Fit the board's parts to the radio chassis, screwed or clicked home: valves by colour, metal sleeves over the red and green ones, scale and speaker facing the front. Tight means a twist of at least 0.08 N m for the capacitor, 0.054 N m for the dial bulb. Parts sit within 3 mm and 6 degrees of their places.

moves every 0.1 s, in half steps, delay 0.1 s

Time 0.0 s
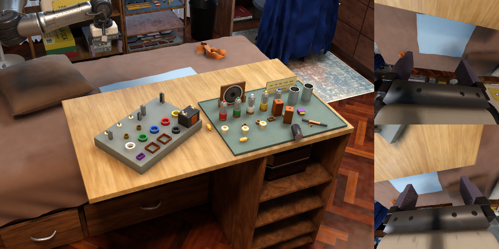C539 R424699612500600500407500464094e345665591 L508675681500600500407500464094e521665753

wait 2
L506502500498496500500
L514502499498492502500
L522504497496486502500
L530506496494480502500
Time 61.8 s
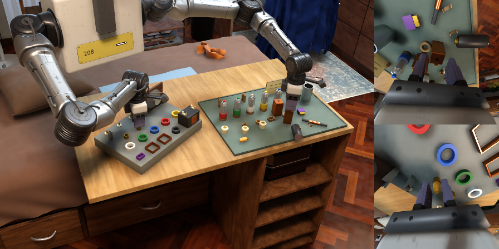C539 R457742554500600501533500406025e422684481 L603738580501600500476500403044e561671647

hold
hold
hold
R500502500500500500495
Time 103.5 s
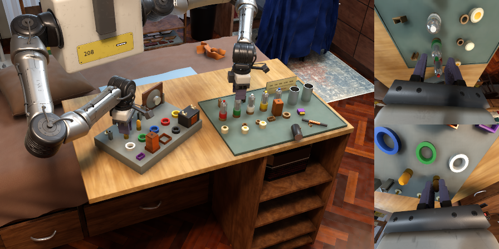C539 R447740542500600500468500405014e402690473 L553732588500600500510500400041e556657665

R500500502500606500500
R500500502500608498500e477546519
R500500502500608498500
R500500502500608500500
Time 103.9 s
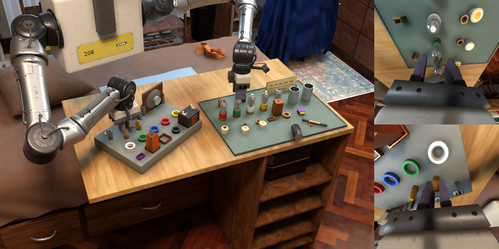C539 R447740542500600500412500453014e396700477 L553732588500600500510500400041e556656665

R500500502500608500500
R500500502500596500500e480542525
R500500502500576500500
R500500500502548500511
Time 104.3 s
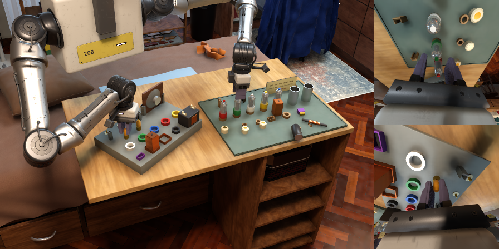C539 R447740542500600500403500525014e392710483 L553732588500600500510500400041e556656665

R500500500500522500500
R498500502500506500500
R500500502
R500500500
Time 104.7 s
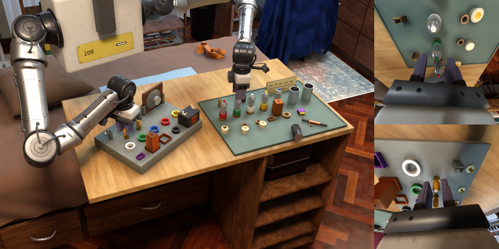C539 R447741542500600500411500546025e391713485 L552732588500600500510500400041e556656664

hold
R500500500500484500500
R500500500500458500500
R500500500500430500500e516464475
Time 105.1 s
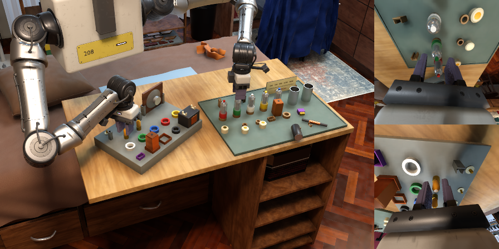C539 R447741542500600500408500539025e391713485 L552732588500600500510500400041e556656664

R500500498500410500500
R500498498500398500500
R500498500500392500500
R500500502502392500500e524446474
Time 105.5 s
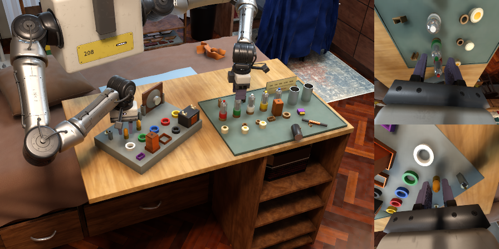C539 R447740542500600500403500475025e394705480 L553732588500600500510500400041e556656664

R500500502502392502500
R502500498500394500500
R500500500500394500500
R500500500500392500500
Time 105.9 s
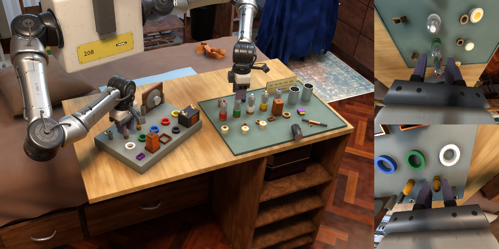C539 R447741542500600500447500415025e399694475 L553732588500600500510500400041e556656664

R500498500500392500500e527446486
R500498500500392500500
R500500500500394500500
R500500500500394502500
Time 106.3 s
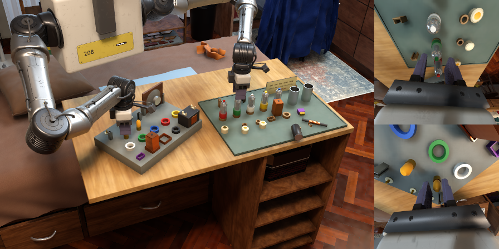C539 R447740542500600500521500402025e405684472 L553732588500600500510500400041e556656664

R500500500500392502500
R500498500500392500500
R500500500500392500500e530448500
R500500500500392500500
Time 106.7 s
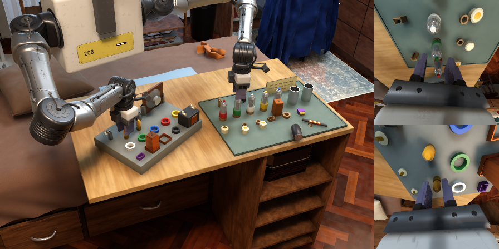C539 R447740542500600500583500444025e410675471 L553732588500600500510500400041e556656664

R500500500500392500500
R500498500500392500500
R500500500500392500500
R500500500500392500500e533444512
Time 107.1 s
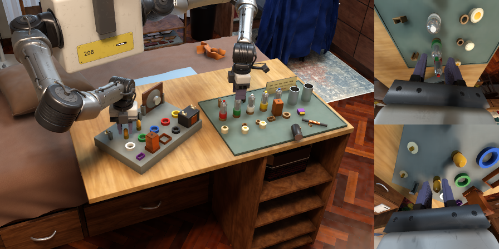C539 R447740542500600500599500517025e416664472 L552732588500600500510500400041e556656664

R500500498500394500500
R502498500500392500500
R500500500500392500500
R500498500500392500500
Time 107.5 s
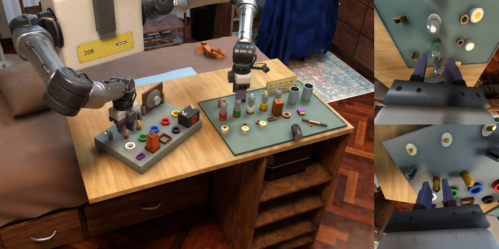C539 R447741542500600500559500581025e423653475 L553732588500600500510500400041e556656664

R500500500500392500500
R500500500500404500500
R500500500500424500500
R500498500500452500500
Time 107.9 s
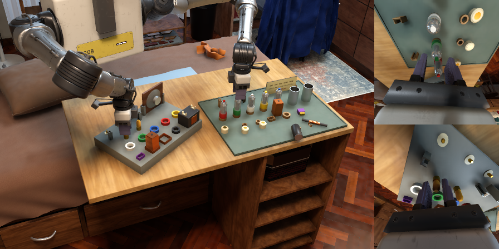C539 R447741542500600500492500600025e430643480 L553732588500600500510500400041e556656664

hold
R500500500
R500500500500500502500
hold
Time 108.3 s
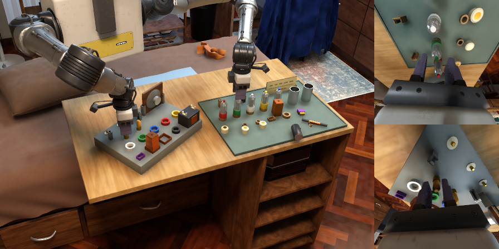C539 R447740542500600500477500597025e432640482 L552732588500600500510500400041e556656664

R500500500500500500500
R500500500500500500495
hold
hold
hold
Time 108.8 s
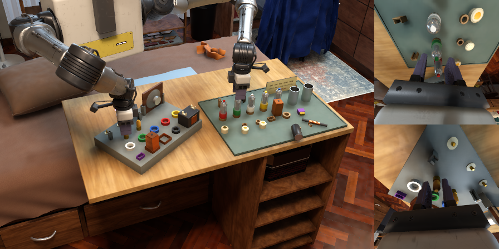C539 R447740542500600500477500597025e432640482 L552732588500600500510500400041e556656664

hold
R500500500500500500495
hold
R500500502500500500495
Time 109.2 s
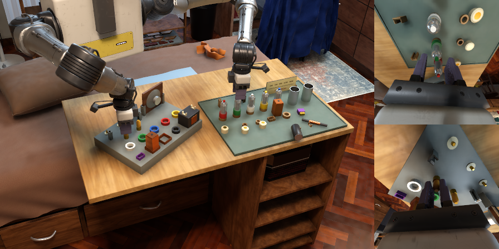C539 R447740542500600500477500597016e432640482 L553732588500600500510500400041e556656664

hold
R500500502500500500495
R500500502500516500500
R500500502500542498500
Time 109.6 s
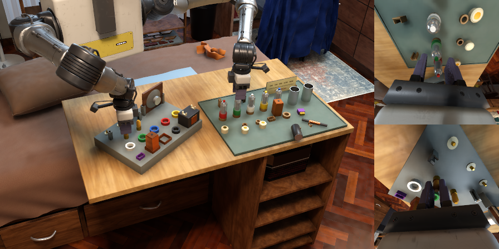C539 R447740542500600500477500597014e432640483 L553732588500600500510500400041e556656664

R500500502500570498500
R500500502500592500500
R500500502500604500500
R500502502500608500500
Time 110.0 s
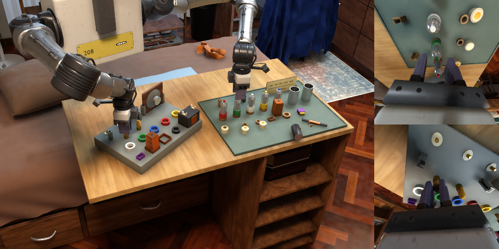C539 R447740542500600499521501598014e428646479 L553732588500600500510500400041e556656664

R500502502502608500500
R500502502502610500500
R500502502500608500500
R500502502500610500500
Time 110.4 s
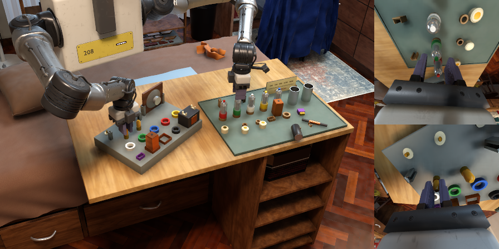C539 R447740542500600500582500557014e421656474 L552732588500600500510500400041e556656664

R500502502500610500500
R500502502500610500500
R500502502500608500500
R500502502500610500500
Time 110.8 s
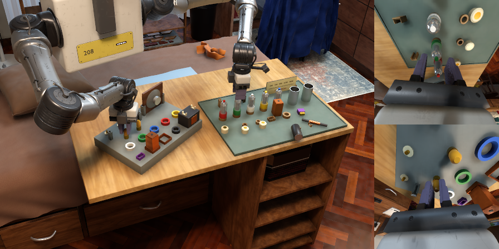C539 R447741542500600500599500484014e414667472 L552732588500600500510500400041e556656664

R500502502500608500500
R500502502502608498500e472548500
R500502502502608498500
R500502502500610500500
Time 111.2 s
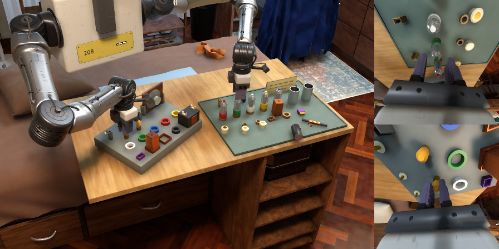C539 R447741542500600500561500420014e408678472 L553732588500600500510500400041e556656664

R500502502500610500500
R500502502500610500500
R500502502500610500500
R500500502500610500500e473548512
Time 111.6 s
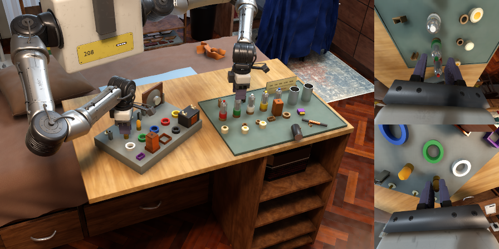C539 R447741542500600500488500401014e403688473 L552732588500600500510500400041e556656665

R498502502500610498500
R498502502500610498500
R500502502502610500500e473550520
R500502500502610500500
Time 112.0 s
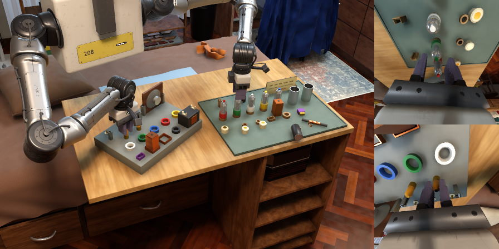C539 R447741542500600500423500436015e398698476 L552732588500600500510500400041e556656664

R500502500500610500500
R500502500498610500500
R500502500498598500500e482542527
R500502500500578500500
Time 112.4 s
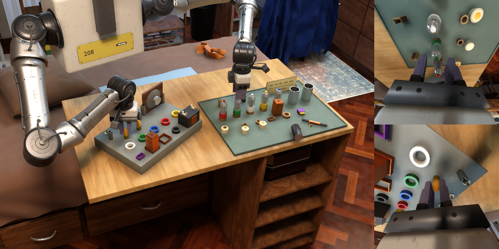C539 R447741542500600500400500508015e393709482 L553732588500600500510500400041e556656665

R500502498500550500500
R498502498500524500500
hold
hold
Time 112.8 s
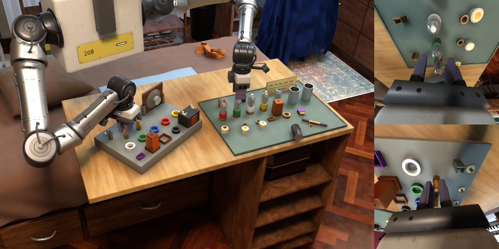C539 R447741542500600500411500545014e391713485 L553732588500600500510500400041e556656664

hold
R498502500500500500510
hold
hold
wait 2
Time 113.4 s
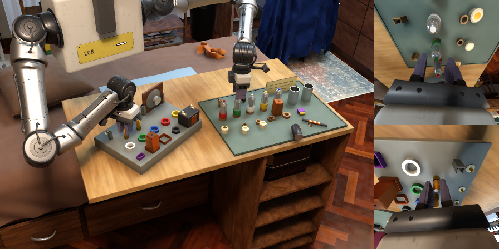C539 R447741542500600500411500546021e390713485 L553732588500600500510500400041e556656664

hold
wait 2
L498516500
L498534498
L498546498
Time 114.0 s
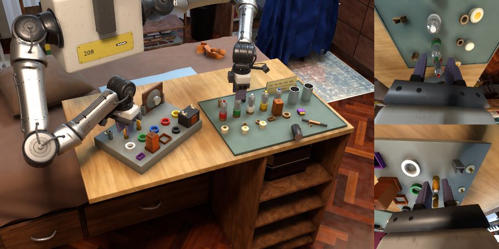C539 R447741542500600500411500546024e390713485 L552733588500600500510500400041e556657664

L498548500
L500540502
L500528500
L500514500
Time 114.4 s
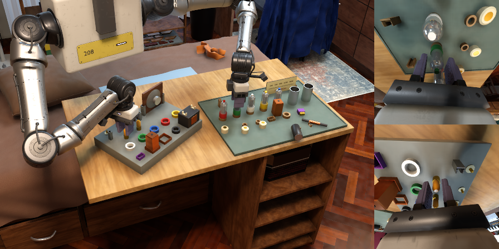C539 R447741542500600500411500546024e390713485 L552743588500600500510500400041e557661662

hold
hold
L500498500500500500460
hold
hold
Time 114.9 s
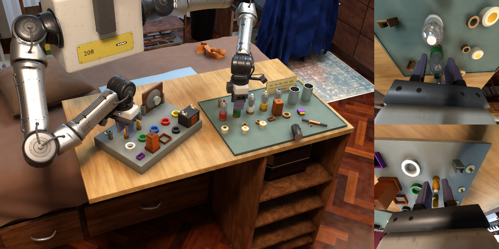C539 R447741542500600500411500546024e390713485 L552744588500600500510500400041e557662662

hold
hold
hold
hold
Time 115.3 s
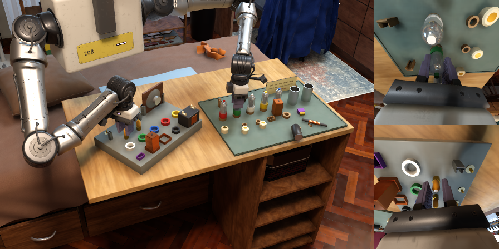C539 R447741542500600500411500546024e390713485 L552744588500600500510500400027e557662662

hold
R500476500500498500500 L500480500500504500500
R502450496500494500500 L500456496500508500500
R510428475498488500500e532442464 L493434480500518500500
R519422453500482500500e530396436 L484430463502528500500
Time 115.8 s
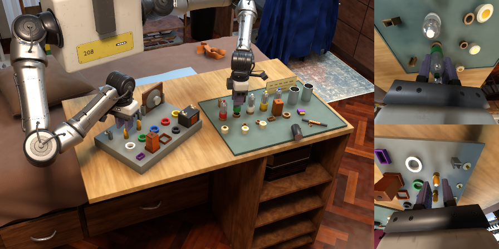C539 R447734541500600500410500543024e392712484 L552738588500600500506500400027e557660662

R527438424500476500500e508382429 L477450451500536500500
R534460404500474502500e481408447 L473474448500538502500
R538478397500476502500e468438464 L466492438500538502500
R540482397500476500500 L459498424500538500500e521560423
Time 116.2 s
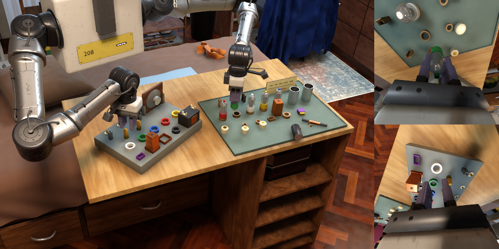C539 R453723525500600500404500528024e394692472 L547729578500600500481500402027e558664658

R537482391500476498500 L456500411500538498500
R531480388500476500500 L454496409500538500500
R521482386500476500500 L452498413500538500500
R511482389500476500500 L453498419500538500500
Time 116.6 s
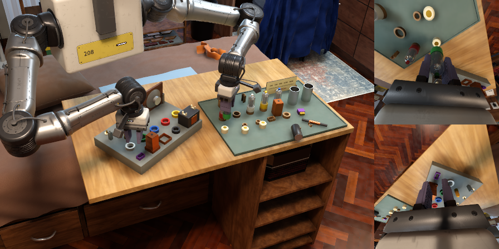C539 R460719503500600500401500511024e387683467 L538729560500600500455500411027e562677641

R501482390500476498500 L449498425500538500500
R491480388498478500500 L444498433500538500500
R477480389498478500500 L440498444498538500500
R469480392500478500500 L437498454500538500500
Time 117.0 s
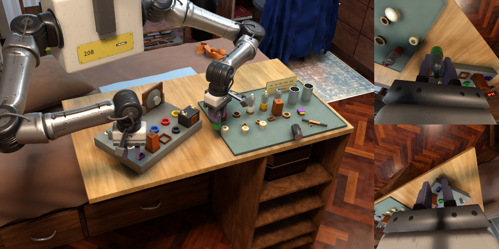C539 R459715479500600500400500495024e380677465 L527729546500600500432501426027e561686621

R463482394500476500500e453470493 L430498462500538500500
R463482394500476500500 L422498469500538500500
R465488396498478500500 L417498479500538500500
R470494402498478500500 L415496489500538500500
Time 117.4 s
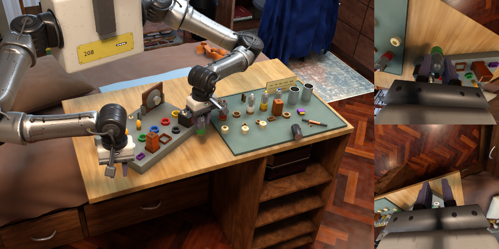C539 R452711457500600501402500479024e371671464 L512728538501600500415501447027e558691606

R481506421500482500500 L410498500500540502500e478514439
R491510444500488500500 L406496506500540502500e482500435
R498510472 L403496512500538500500e482494431
L403496516500538500500e477486423
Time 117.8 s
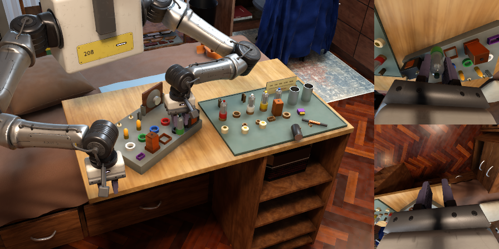C539 R448712443500600501405500468024e369669463 L493727538500600500404500473027e554694593

L403498516500538502500e469486420
L407498514500538502500e461494420
L414502507500536500500e461488420
L426508501500532500500e459488426
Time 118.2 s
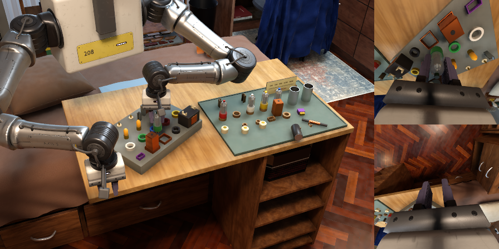C539 R448713442500600500405500468024e369669463 L473727542500600500400500500027e548692577

L443512492500524500500e462496444
L457514489500516502500
L475510492500510502500
L492504497500504500500
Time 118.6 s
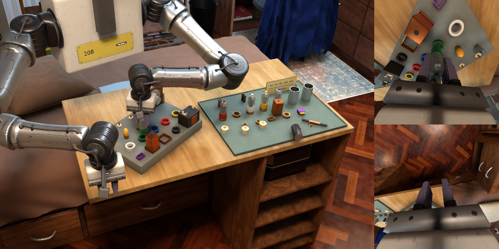C539 R448713442500600500405500468024e369669463 L462730540500600500401500516027e540691565

hold
hold
L502510500
L502518502
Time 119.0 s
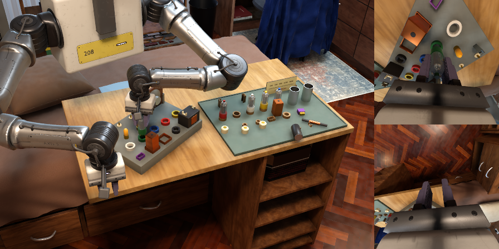C539 R448713442500600500405500468024e369669463 L462730540500600500401500517027e539692564

L502524502
L500522500
L500520500
L502522500
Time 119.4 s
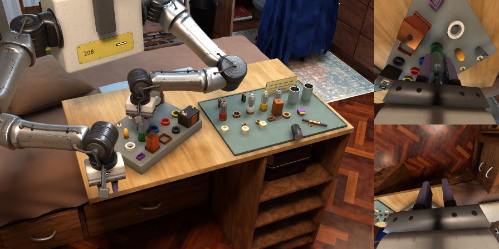C539 R448713442500600500405500468024e369669463 L462734540500600500401500517027e539694566

L502528500
L502528500
L502526500
hold
hold
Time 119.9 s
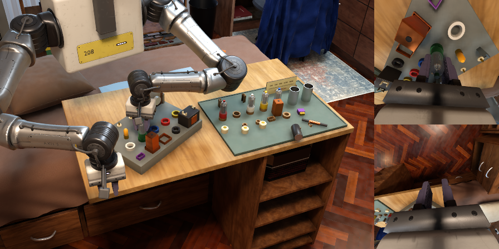C539 R448713442500600500405500468024e369669463 L462735540500600499401500517027e539694566

L502516500
L502508500502500500511
L502504500
hold
hold
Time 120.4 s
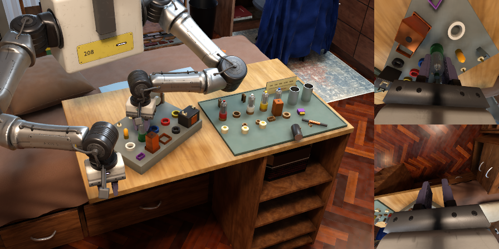C539 R448713442500600500405500468024e369669463 L462735540500600500401500517028e539695566

hold
hold
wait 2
L500476500
L500450500
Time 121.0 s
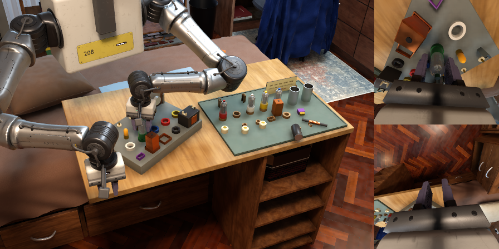C539 R448713442500600500405500468024e369669463 L462736540500600500401500517038e539695567

L508426500500498500500
L520424501e525432486
L552450505500496500500e549424519
L585482509500496500500e564446562
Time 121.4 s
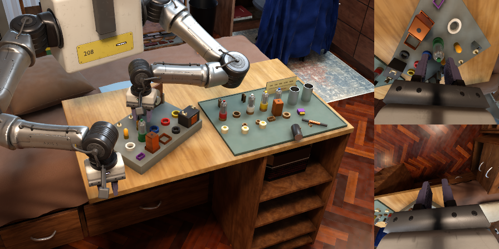C539 R448713442500600500405500468024e369669463 L464723540500600500401500516038e542686564

L607506513500494500500e572472600
L613514513500494500500
L615518511500494500500
L617518511500494500500
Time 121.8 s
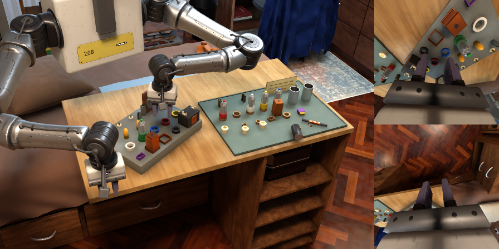C539 R448713443500600500405500468024e369669463 L483721542500600500401500512038e555678581

L615518511
L617518513500496498500
L615518515500494498500
L615518517500494500500
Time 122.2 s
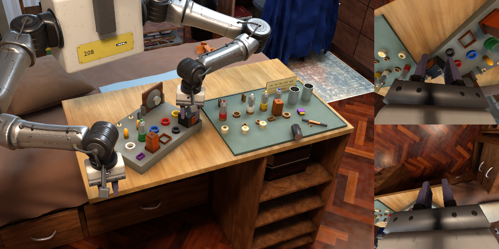C539 R448713442500600500405500468024e369669463 L507725544500600500400500509038e564674603

L614518521500494500500
L614518525498494498500
L612518527498494498500
L612516531
